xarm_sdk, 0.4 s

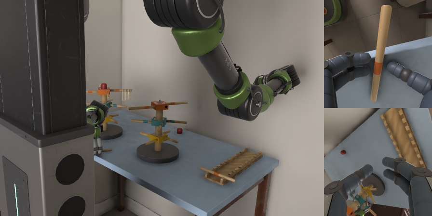R 776 -56 264, 20 45 -87, -35 -80 -49, 16, tips 0 -17 146, 12 15 146, -12 16 147. L 361 488 1, 0 0 -100, 33 94 0, 24, tips 0 22 129, 12 -19 131, -12 -19 131. Base. Camera -398 -612 582, 72 65 -26, 68 -73 4
right.set_servo_cartesian([775.9, -56.0, 263.9, -150.4, 0.0, -23.5])
right.set_gripper_position(106)
right.move_thumb(0.0, -17.2, 145.5)
right.move_index(11.5, 15.4, 146.3)
right.move_middle(-11.5, 15.9, 146.7)
left.set_servo_cartesian([360.6, 488.1, 0.5, 179.9, 0.2, 160.5])
left.set_gripper_position(165)
left.move_thumb(0.0, 22.4, 129.1)
left.move_index(11.5, -19.2, 131.2)
left.move_middle(-11.5, -19.1, 130.8)
base.move(0.0, 0.0, 0.0)

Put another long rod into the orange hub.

right.set_servo_cartesian([776.3, -55.8, 263.7, -150.4, -0.1, -23.5])
right.set_gripper_position(108)
right.move_thumb(0.0, -16.7, 145.9)
right.move_index(11.5, 16.5, 146.8)
right.move_middle(-11.5, 16.3, 146.9)
left.set_servo_cartesian([359.6, 489.2, 9.0, 180.0, 0.1, 160.2])
left.set_gripper_position(176)
left.move_thumb(0.0, 24.4, 129.7)
left.move_index(11.5, -19.5, 131.1)
